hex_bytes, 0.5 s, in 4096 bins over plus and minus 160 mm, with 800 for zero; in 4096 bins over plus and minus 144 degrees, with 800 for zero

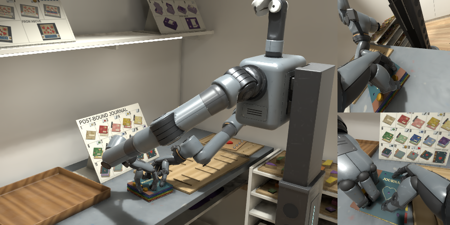R -37 760 1618, -37 85 -37, -66 4 75, 54, tips 20 -1 124, 28 95 125, 6 44 74, -13 41 65. L -71 757 1536, 5 100 1, -92 5 -38, 31, tips 17 -24 123, 26 -73 125, 6 -72 124, -13 -40 67. Base. Camera 806, 1 27 96, 100 -3 0

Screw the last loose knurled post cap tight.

8008008008008008007458008008008008008008008008008008008008027F681F7FE7E6619FFF81D6AB78C7F38827D88008A27C78018007DE7FE800801
